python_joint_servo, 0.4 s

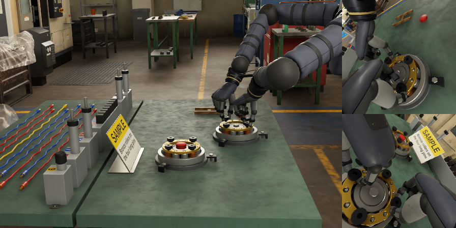R joints 93 14 -127 91 64 -20 40, 517 44 927, 1 0 -100, 50 86 0, 11, tips 17 27 124, 18 61 126, 7 45 63, -10 43 56, -22 42 50. L joints 60 51 -93 124 32 -52 49, 420 100 926, 0 0 -100, -77 64 0, 10, tips 15 -29 124, 15 -63 125, 7 -45 62, -10 -43 56, -22 -42 51. Torso joints 799. Base. Camera 148 1788 1435, 31 -91 -27, -95 -32 -3
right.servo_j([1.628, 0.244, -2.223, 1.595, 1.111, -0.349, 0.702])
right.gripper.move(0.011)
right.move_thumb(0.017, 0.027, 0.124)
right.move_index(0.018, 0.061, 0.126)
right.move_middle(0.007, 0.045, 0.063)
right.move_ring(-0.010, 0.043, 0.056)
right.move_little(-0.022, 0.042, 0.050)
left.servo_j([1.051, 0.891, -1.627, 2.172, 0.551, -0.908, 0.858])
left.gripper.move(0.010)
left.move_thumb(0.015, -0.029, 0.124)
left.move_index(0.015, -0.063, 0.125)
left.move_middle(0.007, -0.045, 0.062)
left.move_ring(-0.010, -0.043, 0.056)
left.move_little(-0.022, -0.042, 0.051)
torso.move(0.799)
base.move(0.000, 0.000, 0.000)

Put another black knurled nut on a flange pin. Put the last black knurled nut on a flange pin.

right.servo_j([1.621, 0.245, -2.220, 1.595, 1.099, -0.353, 0.707])
right.gripper.move(0.018)
right.move_thumb(0.018, 0.022, 0.124)
right.move_index(0.019, 0.067, 0.126)
right.move_ring(-0.011, 0.043, 0.055)
right.move_little(-0.021, 0.041, 0.051)
left.servo_j([1.049, 0.886, -1.629, 2.169, 0.551, -0.915, 0.858])
left.gripper.move(0.017)
left.move_thumb(0.015, -0.024, 0.124)
left.move_index(0.015, -0.069, 0.126)
